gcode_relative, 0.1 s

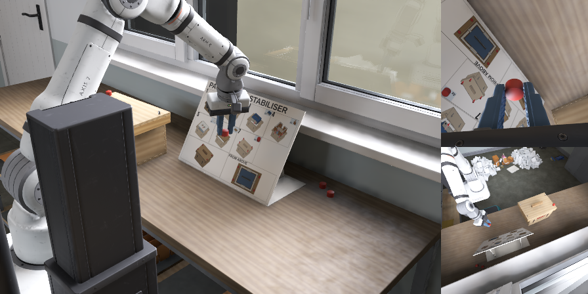R 84 -561 225, 25 -15 -96, 50 87 0, 21. Base. Camera -753 321 758, 63 -65 -44, -72 -70 1

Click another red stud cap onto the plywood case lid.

G91 G1 X22.4 Y7.0 Z-0.3 A0.0 B0.0 C0.0 S0.2
